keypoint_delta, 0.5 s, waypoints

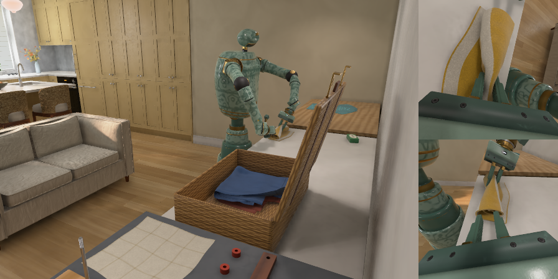R 403 564 1919, 45 39 80, 89 -23 -39, 25. L 505 582 2077, -45 87 -18, -83 -33 45, 18. Base. Camera 1405, 0 30 95, 100 1 0

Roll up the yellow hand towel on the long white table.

R500500500500500500500500500 L521513489460466522445479530 B500500500
